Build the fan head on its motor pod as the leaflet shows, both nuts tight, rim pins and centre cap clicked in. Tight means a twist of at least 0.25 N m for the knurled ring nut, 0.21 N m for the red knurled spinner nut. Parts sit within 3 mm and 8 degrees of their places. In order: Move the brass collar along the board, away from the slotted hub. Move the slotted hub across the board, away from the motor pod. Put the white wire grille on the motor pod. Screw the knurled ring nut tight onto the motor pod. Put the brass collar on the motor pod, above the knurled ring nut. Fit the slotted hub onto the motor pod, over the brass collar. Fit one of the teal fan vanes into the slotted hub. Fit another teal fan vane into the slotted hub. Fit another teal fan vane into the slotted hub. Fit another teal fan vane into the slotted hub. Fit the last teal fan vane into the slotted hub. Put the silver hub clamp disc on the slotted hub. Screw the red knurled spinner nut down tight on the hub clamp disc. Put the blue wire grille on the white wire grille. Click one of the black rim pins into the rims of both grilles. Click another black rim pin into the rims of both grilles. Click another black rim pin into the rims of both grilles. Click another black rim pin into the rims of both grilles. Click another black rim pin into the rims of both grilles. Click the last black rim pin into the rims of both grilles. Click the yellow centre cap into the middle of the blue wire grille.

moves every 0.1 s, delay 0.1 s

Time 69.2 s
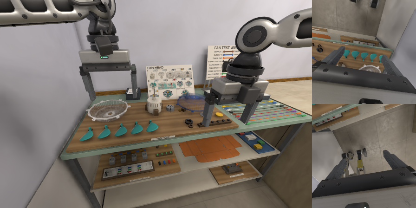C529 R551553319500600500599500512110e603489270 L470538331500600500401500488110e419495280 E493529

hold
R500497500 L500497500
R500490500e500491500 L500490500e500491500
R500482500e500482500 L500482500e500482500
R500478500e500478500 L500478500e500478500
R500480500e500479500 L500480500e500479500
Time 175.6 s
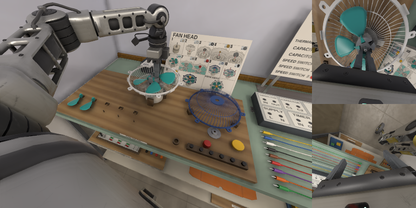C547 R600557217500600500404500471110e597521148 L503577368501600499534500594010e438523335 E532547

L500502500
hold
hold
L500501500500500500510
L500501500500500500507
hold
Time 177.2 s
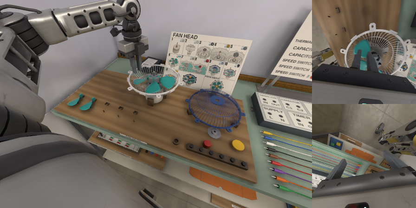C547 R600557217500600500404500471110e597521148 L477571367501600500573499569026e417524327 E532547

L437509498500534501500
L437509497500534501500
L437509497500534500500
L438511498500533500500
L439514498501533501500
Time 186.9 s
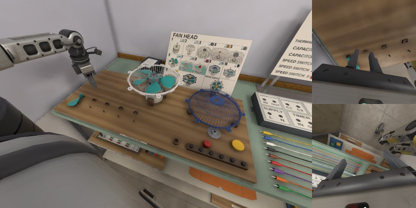C547 R600557217500600500404500471110e597521148 L418595373500600500567500426030e393530305 E532547

L455520500500472500500
L465515500500478500500
L479509500500486500500
L492504500
L498501500500499501500
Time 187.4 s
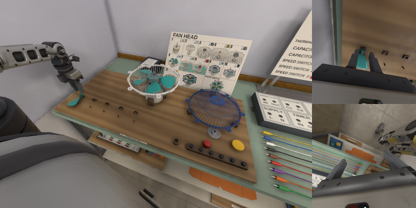C547 R600557217500600500404500471110e597521148 L398604373501600500593499464030e392530303 E532547

hold
hold
hold
hold
L501506499500501500500
L502512499
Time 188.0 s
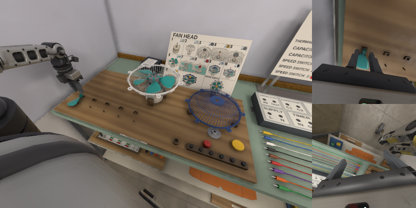C547 R600557217500600500404500471110e597521148 L397605373500600500594500465030e392530303 E532547

L501514499500501500500
L500512499
L500507500
L500502500
hold
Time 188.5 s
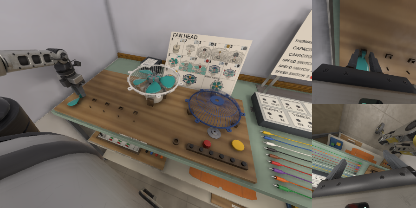C547 R600557217500600500404500471110e597521148 L397610372500600500593500463030e393531304 E532547

L499500500500500500470
hold
hold
hold
hold
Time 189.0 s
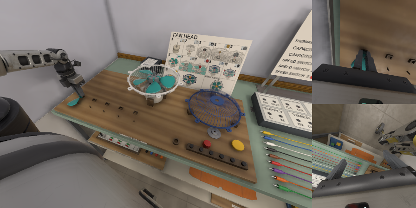C547 R600557217500600500404500471110e597521148 L397611372500600500593500463010e393531304 E532547

hold
L501495500
L501488500
L501478500500501500500
L503471500500503500500
L509465500500509500500
L517463500499516500500
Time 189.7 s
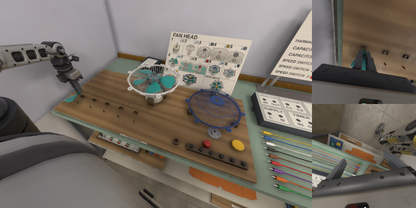C547 R600557217500600500404500471110e597521148 L398602372500600500592500461010e391530302 E532547

L525467500499524500500
L532475501500530500500
L535483500500532500500
L535488500500533500500
L535490500500534500500
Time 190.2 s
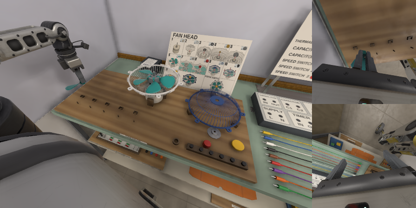C547 R600557217500600500404500471110e597521148 L412587372500600500566500425010e392529303 E532547

L536491501499534499500
L536491501499533500500
L536491501500533500500
L535491500500533500500
L535490500500533499500
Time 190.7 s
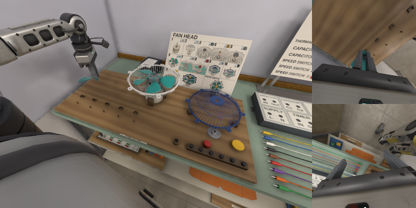C547 R600557217500600500404500471110e597521148 L431581372500600500509500400010e396530309 E532547

L535490500500533499500
Re500501500 L535491500500533500500e515496516
L536491500500534500500
L536490501500534500500
L535492500500533500500
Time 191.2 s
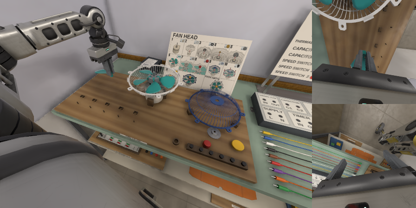C547 R600557217500600500404500471110e597522148 L450576372500600500449500414010e403529317 E532547

L535491501500533500500
L535490500500533500500
L535490500500533500500
L535491500500533500500
L535491501500534499500
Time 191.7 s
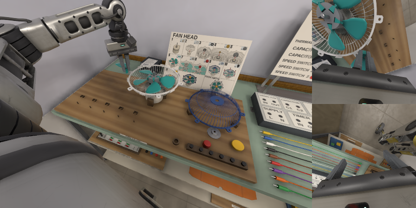C547 R600557217500600500404500471110e597522148 L469571372500600500408500460010e415528326 E532547

L536491501500534499500e524493512
L535491500501533500500
L535490500501533500500
L535492501500533500500
L535498501500533500500
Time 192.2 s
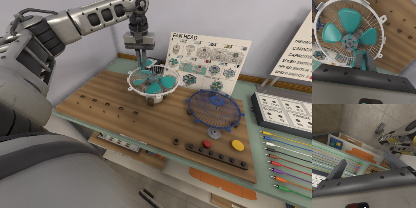C547 R600558217500600500404500471110e597522148 L488567372500600500402500521010e429525333 E532547

L532507500501531500500
L522517500501521500500
L510522500500510500500
L503516500
hold
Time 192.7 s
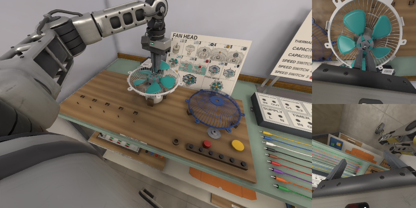C547 R600558217500600500404500471110e597522148 L501572372500600500421500561010e440527336 E532547

hold
L500499500500500500500
hold
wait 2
L499502501501499499500
L499505502501498499500
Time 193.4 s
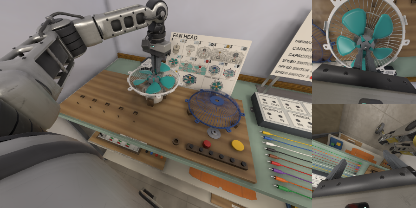C547 R600558217500600500404500471110e597522148 L502573373500600500421500562010e440528336 E532547

L499506501
L501506500
L501508500
L500509500
L500506500
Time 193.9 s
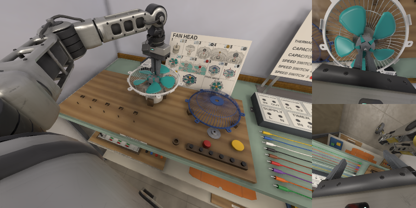C547 R600558217500600500404500471110e597522148 L501577373501600501420500560010e439529336 E532547

hold
hold
L500501500500500500510
L500501500500500500507
hold
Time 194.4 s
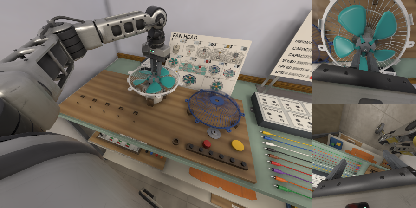C547 R600558217500600500404500471110e597522148 L501577373501600501420500560020e439529336 E532547

hold
L500493499
L500480499
L509476490501498500500
L524485475502495500500
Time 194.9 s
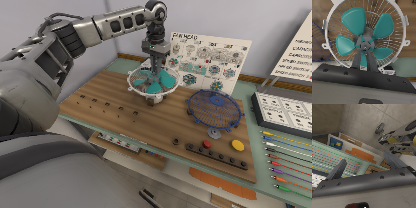C547 R600558217500600500404500471110e597522148 L502572372501600501420500560017e439528336 E532547

L536496464503492499500
L542505458503491499500e520499503
L543510455502490499525e526498503
L544511454502490499500e533502503
L544510455503490499500e537502501
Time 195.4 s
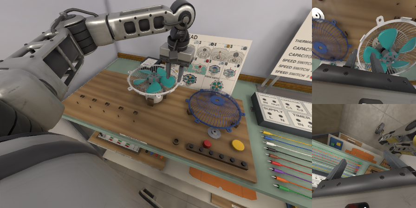C547 R600557217500600500404500471110e597522148 L524573349502600507411498545042e452527338 E532547

Re499499499 L544510455503490499500
L544511455503490498500
L545510455503491498500
L544513455502491498500
L544515456502490498500
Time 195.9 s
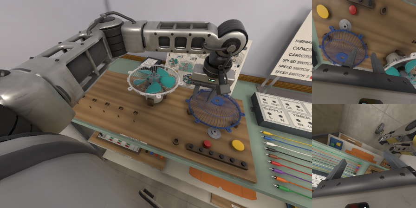C547 R600557217500600500404500471110e597521148 L546578327502599513405498531042e471527336 E532547

L538522462502491498500
L531530473502493498500
L521538486502496498500
L512543496501498499500
L505542502
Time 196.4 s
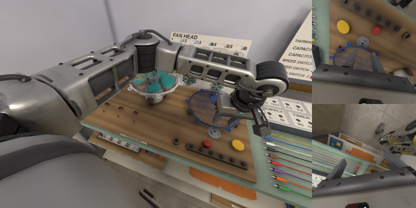C547 R600557217500600500404500471110e597521148 L562593312503599517402500518042e492533328 E532547

L502536505
L501524504
L500510502
hold
L500500501
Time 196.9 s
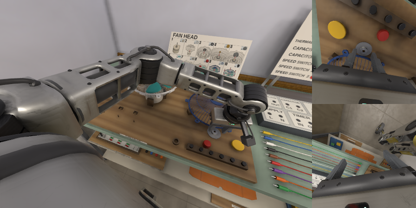C547 R600557217500600500404500471110e597521148 L563607314503599517402500518042e494541326 E532547

hold
L500500500
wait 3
L500506502
L501512503500499500500
L501514503
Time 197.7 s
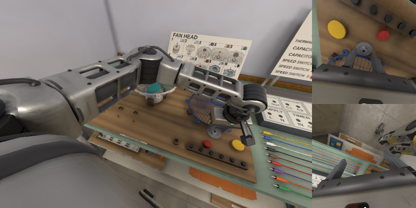C547 R600557217500600500404500471110e597521148 L563608314503599517402500518042e494542326 E532547

L501512502
L501507501
hold
hold
L499500500500500500460
